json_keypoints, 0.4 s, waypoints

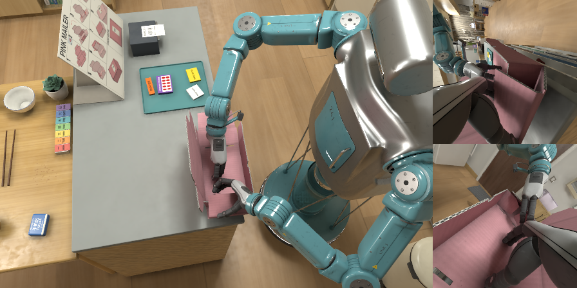R 494 -29 839, 13 -1 -99, 8 100 0, 77, tips 15 -1 124, 21 89 126, 4 94 125. L 507 117 876, 71 2 -71, 0 100 2, 69, tips 4 1 123, 21 -85 125, 4 -81 125. Base. Camera 612 421 1907, -11 -44 -89, -98 18 4
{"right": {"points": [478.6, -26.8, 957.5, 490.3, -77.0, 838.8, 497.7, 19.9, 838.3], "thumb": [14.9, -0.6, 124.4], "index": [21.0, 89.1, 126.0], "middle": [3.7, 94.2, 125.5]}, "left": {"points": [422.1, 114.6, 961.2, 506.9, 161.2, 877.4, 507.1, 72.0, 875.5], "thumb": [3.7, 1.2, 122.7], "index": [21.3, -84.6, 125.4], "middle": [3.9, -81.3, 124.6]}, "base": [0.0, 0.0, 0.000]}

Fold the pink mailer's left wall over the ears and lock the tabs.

{"right": {"points": [479.1, -25.9, 942.8, 489.5, -82.6, 826.4, 496.7, 16.6, 821.3], "thumb": [15.4, -0.9, 124.5], "index": [23.2, 94.3, 126.0]}, "left": {"points": [421.5, 109.9, 932.3, 509.9, 144.7, 849.4, 507.0, 67.7, 849.8], "thumb": [14.7, -16.2, 124.5], "index": [21.3, -83.6, 125.4], "middle": [3.9, -81.1, 124.5]}, "base": [0.0, 0.1, 0.000]}
